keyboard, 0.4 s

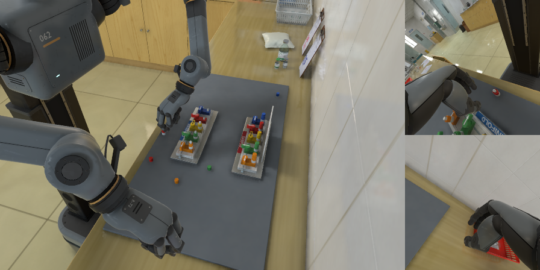R -82 504 247, 1 100 0, 93 -1 -37, 28, tips 17 24 123, 25 68 125, 6 69 124, -13 40 67. L -115 664 759, 0 100 0, 74 0 68, 28, tips 17 -25 123, 26 -69 124, 6 -69 125, -13 -40 67. Base. Camera 755, 0 69 72, 100 0 0

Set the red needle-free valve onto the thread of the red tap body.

L> a29 f18 w31 q26
